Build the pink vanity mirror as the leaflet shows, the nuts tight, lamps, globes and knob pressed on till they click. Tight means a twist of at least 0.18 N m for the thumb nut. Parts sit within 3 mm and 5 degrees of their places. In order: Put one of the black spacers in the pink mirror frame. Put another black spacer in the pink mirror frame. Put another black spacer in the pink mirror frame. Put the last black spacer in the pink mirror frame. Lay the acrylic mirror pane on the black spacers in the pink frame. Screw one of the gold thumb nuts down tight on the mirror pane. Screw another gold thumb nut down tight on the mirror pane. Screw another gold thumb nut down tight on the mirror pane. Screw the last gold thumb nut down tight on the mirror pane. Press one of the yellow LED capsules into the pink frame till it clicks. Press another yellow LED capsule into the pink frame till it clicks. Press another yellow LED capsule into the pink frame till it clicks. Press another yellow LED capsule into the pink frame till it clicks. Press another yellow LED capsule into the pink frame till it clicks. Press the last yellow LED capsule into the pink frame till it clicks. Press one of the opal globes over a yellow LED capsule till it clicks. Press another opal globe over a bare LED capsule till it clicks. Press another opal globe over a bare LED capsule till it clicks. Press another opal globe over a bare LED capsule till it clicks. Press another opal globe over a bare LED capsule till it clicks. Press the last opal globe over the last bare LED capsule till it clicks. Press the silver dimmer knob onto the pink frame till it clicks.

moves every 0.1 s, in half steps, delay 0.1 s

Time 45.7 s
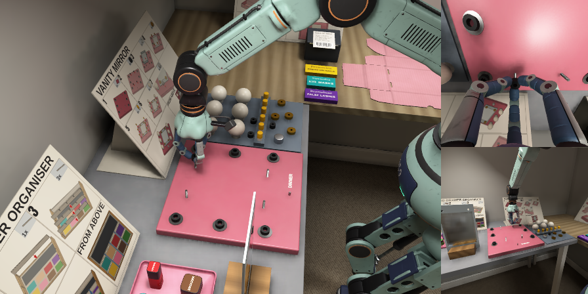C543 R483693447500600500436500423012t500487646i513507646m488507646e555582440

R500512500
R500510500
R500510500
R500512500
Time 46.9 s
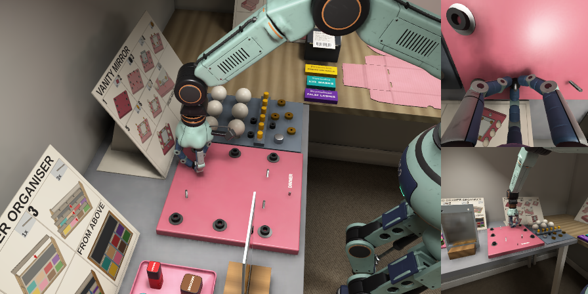C543 R483700447500600500436500423012t500487646i513507646m488507646e553586441

Rt500506497i491495495m507497496
Rt500502499i497498499m503499499
Rt500499500i501500500m499500500
Rt500497500i503501500m497502500
Rt500495500i504503500m496503500
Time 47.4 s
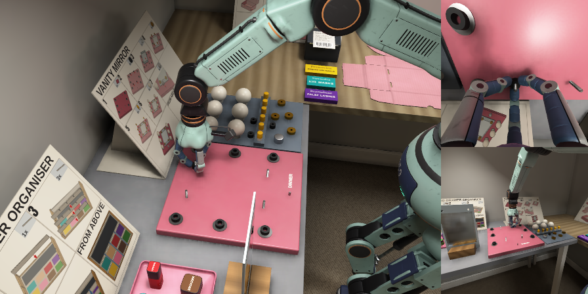C543 R483700447500600500436500423014t500486646i514508647m487507646e553586441

Rt500493500i506503500m495504500
Ri506504500m496502500
Rt500497500
R500498500i504503500
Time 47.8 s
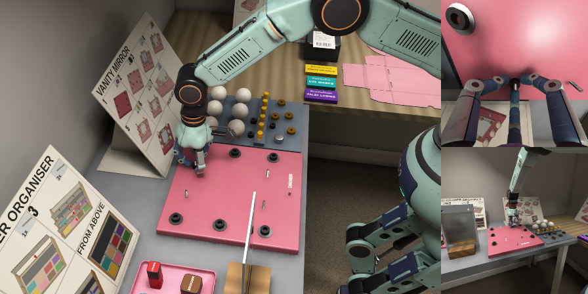C543 R483700447500600500436500423025t500479646i518510646m483510646e553586441

R500484500
R500466500t500499500i500500501m499501500
R505442504i498499500
R515430512
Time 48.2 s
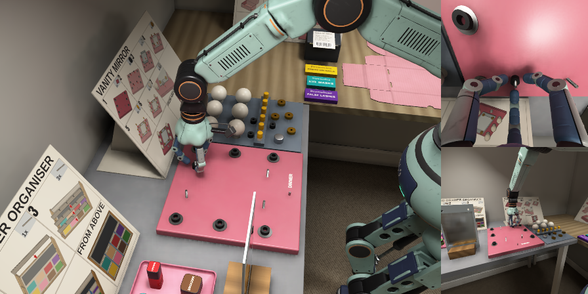C543 R483696447499600500436500423029t500479646i522513646m482511646e554584440

R538436531501492498500t500499500
R561454549501482498500
R572470560498470499500
R577480564499462497500
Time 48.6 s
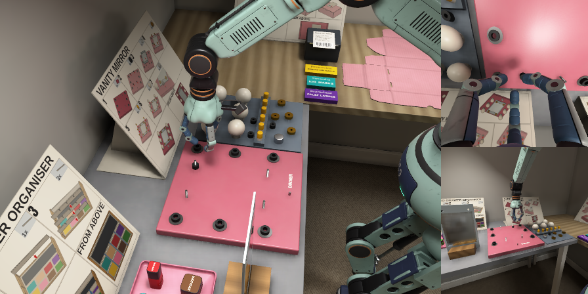C543 R491683453500600500441500419029t500477646i520512646m481511646e562571443

R578492562501460498500
R576498561501458498500
R579504564501456498500
R579508564501458498500
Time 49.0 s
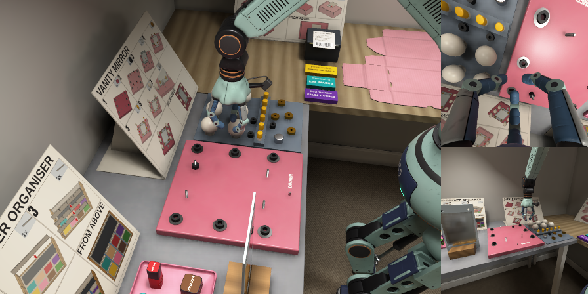C543 R508681467499600500468499405029t500477646i520512646m481511646e571561449

R578514562501460498500
R576518561501458498500
R576526561501458498500
R572532560501458498500
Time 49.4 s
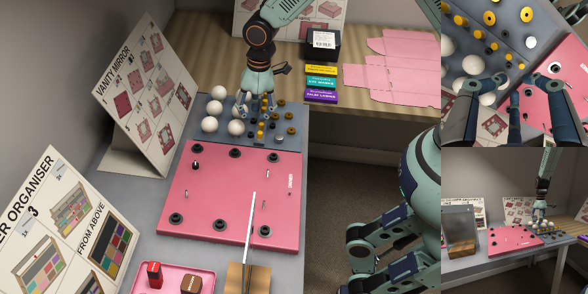C543 R525684480500600499499499400029t500477646i520512646m481511646e578556456

R561540549500458500500
R548546538502460501500
R528542523503468499500
R512532508501476498500
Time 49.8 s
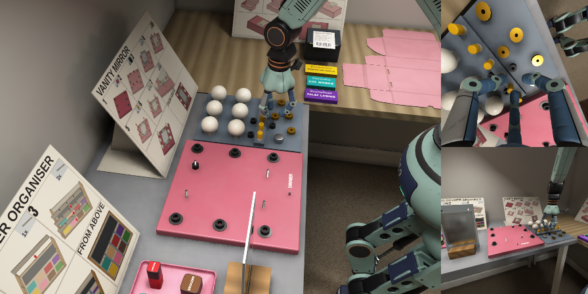C543 R539692492499600500530500405029t500477646i520512646m481511646e579558464

R503516503500486500500
hold
hold
hold
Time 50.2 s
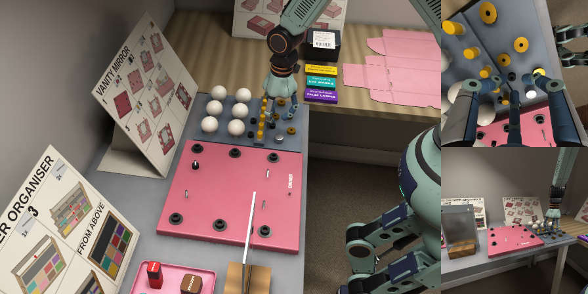C543 R541696493500600500541500409029t500477646i520512646m481511646e578560466

R500518500
R500536500
R500538500
R500526500t500504500i496498500m503498500
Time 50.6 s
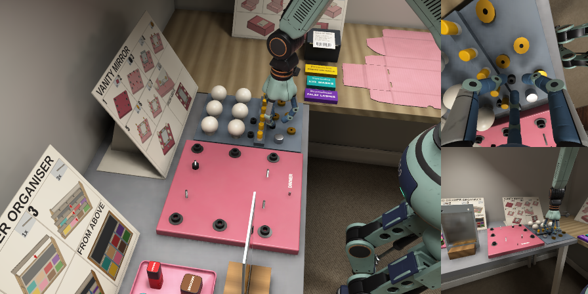C543 R541700493500600500541500409029t500477646i520512646m481511646e576563467

R498514499
R498506499t500504500m503498500
R498504499t500504500i496498500m504498500
Rt500504500i496498500m504498500
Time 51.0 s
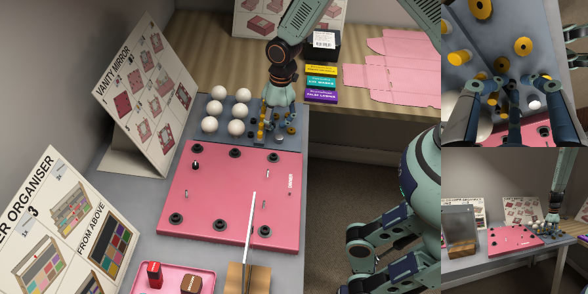C543 R540704493500600500541500409023t500481646i517510646m483510646e574565468

R500500500t500504500i496498500m504498500
Rt500505500i496497500m504497500
Rt500505500i496497500m504497500
Rt500502499i498498499m502498499
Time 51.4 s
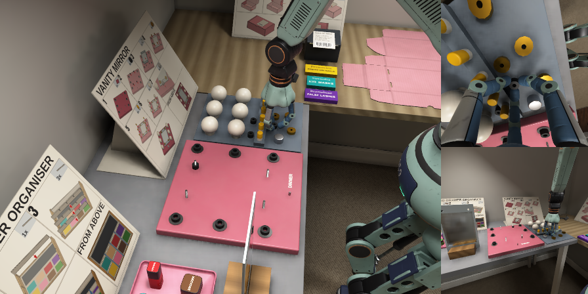C543 R540704493500600500541500409015t500485647i513508647m486508647e574565468

Rt500504497i494496496m507496496
Rt500508495i490494493m511494493
Ri489494494
Ri490495495m510494494
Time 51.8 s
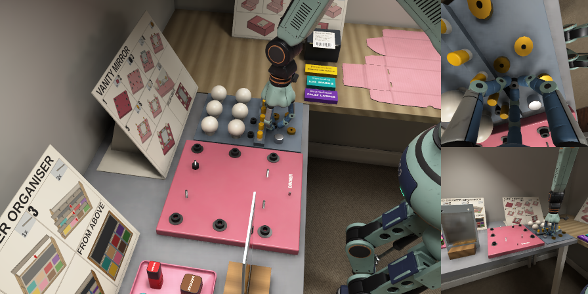C543 R540704493500600500541500409013t500485646i512507646m488507646e574565468

R500498500
R500484500m509494495
R500464500
R495440496500504500500
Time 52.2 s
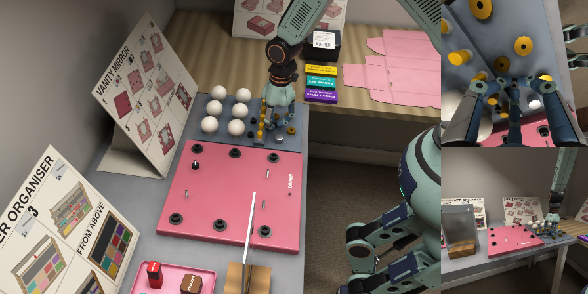C543 R540703493500600500541500409012t500486646i512507646m488507646e575564467

R488428485500510500500
R466440458500516500500
R443462433501522498500
R431480420501524498500
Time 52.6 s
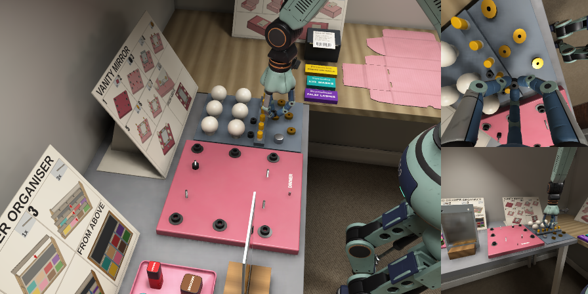C543 R537690489499600500535500406012t500486646i512507646m488507646e580556461

R430488418500522500500
R432492416497522501500
R432494416497524501500
R433496419500524500500
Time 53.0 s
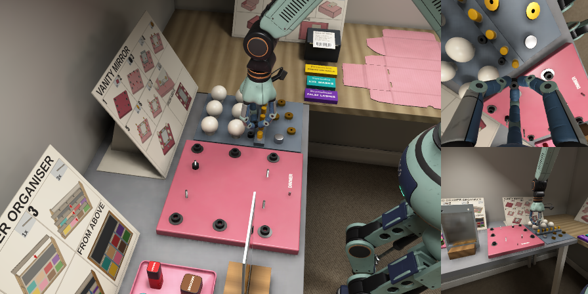C543 R522686471500600500518500402012t500486646i512507646m488507646e575558452

R431498418500522500500
R431500418499522502500
R431502418499524502500
R431504418499524502500
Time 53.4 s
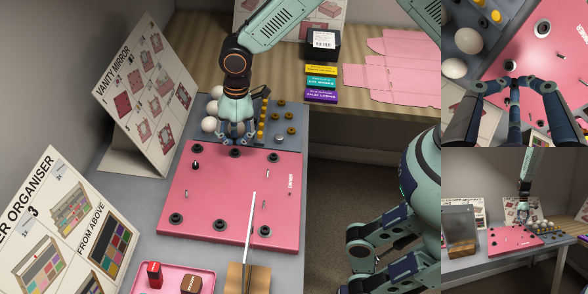C543 R507686453501600501501501400012t500486646i512507646m488507646e568563443

R433504419499522502500
R433506419497522501500
R433508419497522501500
R439512427499522502500
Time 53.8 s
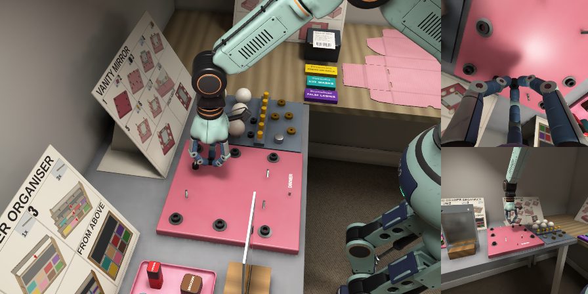C543 R492687435501600500483500402012t500486646i512507646m488507646e561572435

R447516434499522502500m508493495
R463516455499518502500
R479514476499512502500
R491508490499506502500
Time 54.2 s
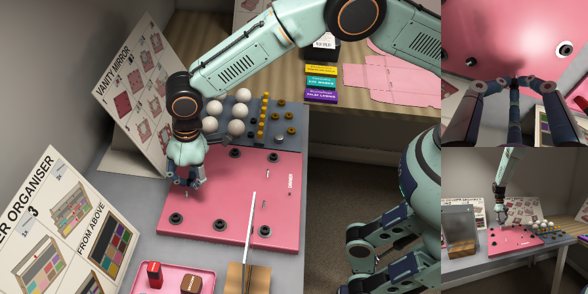C543 R480690422501600500468500405012t500486646i512507646m488507646e555583428

R497504497
hold
hold
hold
R499502504
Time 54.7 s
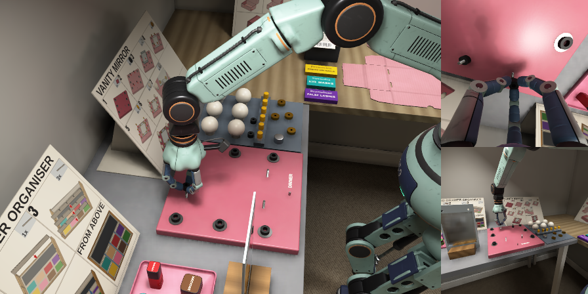C543 R479691420500600500465500406012t500486646i512507646m487507646e554584427

R498506506
R499510504
R500510500
R500510500
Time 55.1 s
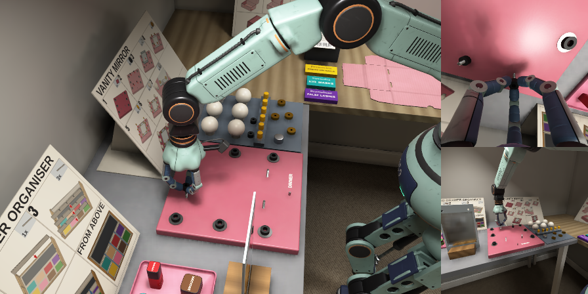C543 R479692421500600500465500406012t500486646i512507646m487507646e553585427

R500512500i492494495m510494494
R500512500
R500512500
R500512500
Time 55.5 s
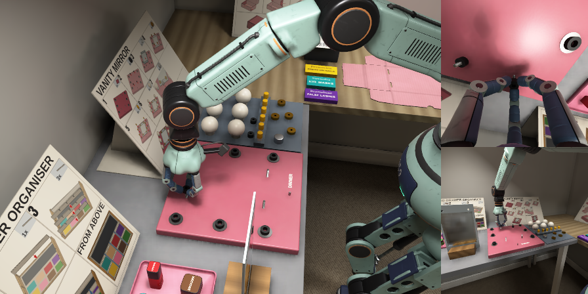C543 R479695421500600500465500406012t500485646i512507646m488507646e553586427

R500510500
R500510500
R500510500
R500512500
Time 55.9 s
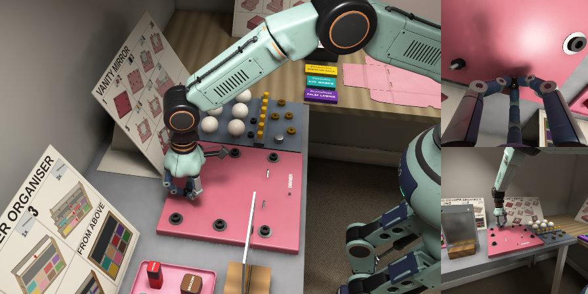C543 R479697421500600500465500406012t500485646i512507646m488507646e552588427

R500512500
R500512500
R500510500
hold
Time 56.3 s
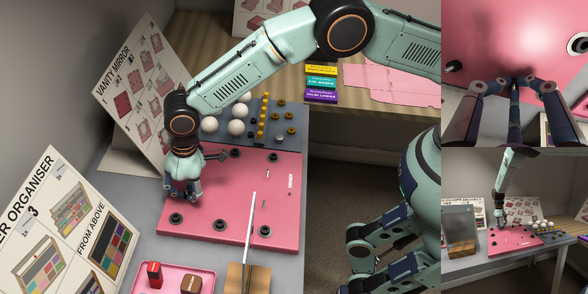C543 R479700421500600500465500406012t500485646i512507646m488507646e552589427

R500502500
Rt500509496i491495496m509494496
hold
Rt500506497i493497497m507495497
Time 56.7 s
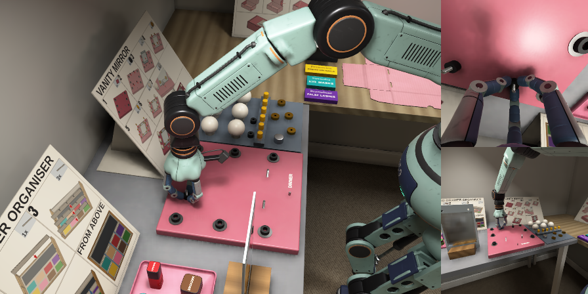C543 R479700421500600500465500406012t500486646i512507646m488507646e551590427

Rt500502499i498499499m502498499
Rt500499500i501500499m499500499
Rt500497500i503501500m497502500
Rt500495500i504502500m496502500
Rt500492500i508504500m493504500
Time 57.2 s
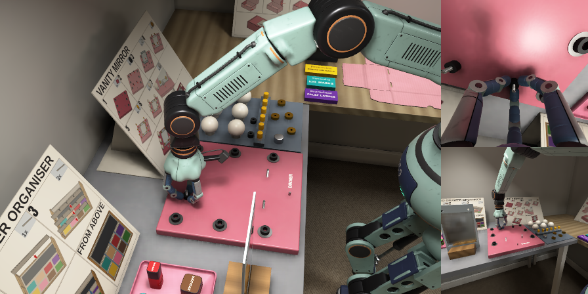C543 R479700421500600500465500406016t500484646i513508646m486508646e551590427

Rt500493500i506504500
Rt500496500
R500498500
R500482500
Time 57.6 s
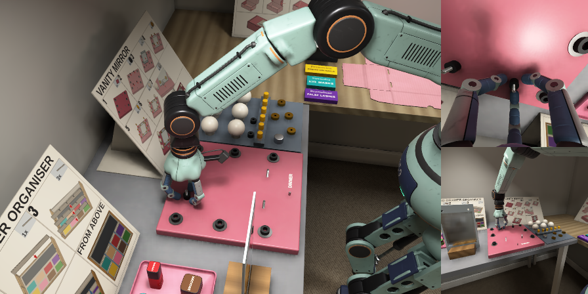C543 R479700421500600500465500406030t500476646i520511646m480511646e551590427

R500464500t500493500i506503500m494503500
R505440504497496501500t500484500i514508500m486508500
R510420514497490503500
R528424540495482502500
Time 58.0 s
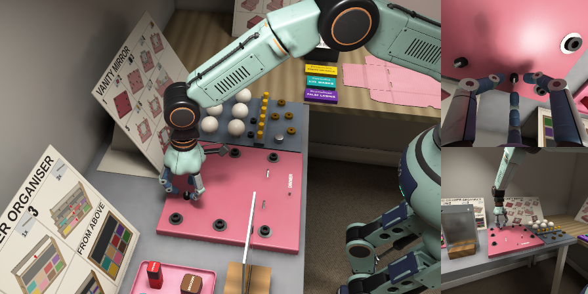C543 R479693421499600499466499406042t500470646i525514646m475514646e554585428

R547444564492476504500i505503500
R559464578490476503500
R565482585490476503500
R566496589490474503500
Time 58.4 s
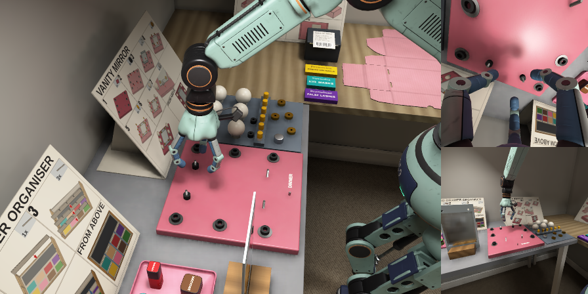C543 R488680433496600494481493402063t500460646i534520646m466520646e563569435

R566504589490474503500
R566510589490474503500
R565514587491474501500
R567520587491474501500
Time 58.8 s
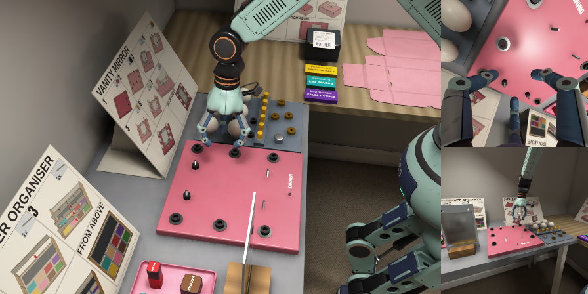C543 R503680452494599485501485401064t500460646i535520646m465520646e570561447

R563522586491474501500
R565526587491474501500
R562528583491474501500
R558532576490474499500
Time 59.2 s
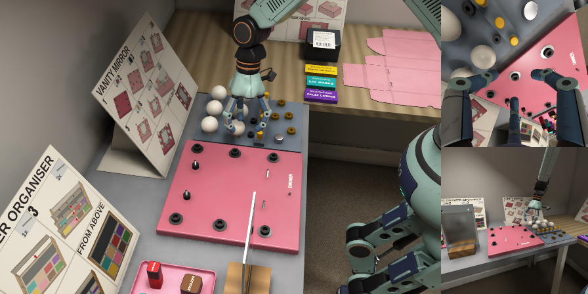C543 R517684471496597477520478404064t500460646i535520646m465520646e574561458

R547532564490476499500
R531528543494480500500
R517522525496486501500
R507512511
